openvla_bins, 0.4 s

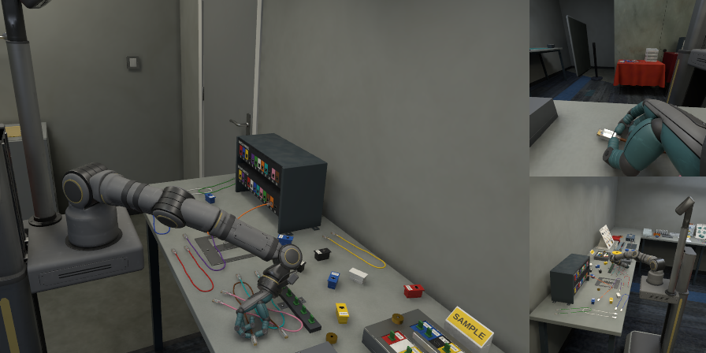R -28 379 968, 9 92 -37, -98 2 -19, 1, tips 15 29 90, 15 48 91, 5 37 54. Base. Camera 706, 5 -93 -36

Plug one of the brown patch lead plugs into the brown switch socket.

116 76 138 78 138 124 0 127 122 132 126 133 132 128 128 128 128 128 128
